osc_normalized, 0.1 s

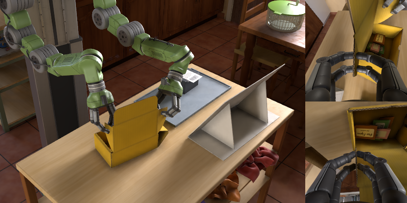R 613 -99 162, 40 -1 -92, 6 100 1, 0, tips 17 -6 146, 18 7 146, -18 8 146, -18 -6 146. L 653 122 152, 35 -61 -71, -92 -37 -13, 0, tips 18 6 130, 18 -9 130, -18 -7 131, -18 8 131. Base. Camera 1579 -599 1068, -66 48 -59, 57 82 3

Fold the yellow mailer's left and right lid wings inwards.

[-0.007, 0.006, -0.006, 0.001, -0.030, 0.002, 1.00, 0.000, 0.000, 0.000, 0.000, 0.000, 0.000, 0.000, 0.000, 0.000, 0.000, 0.000, 0.000, 0.001, 0.000, -0.004, 0.021, -0.024, -0.096, 1.00, 0.000, 0.000, 0.000, 0.000, 0.000, 0.000, 0.000, 0.000, 0.000, 0.000, 0.000, 0.000, 0.000, 0.000, 0.000]
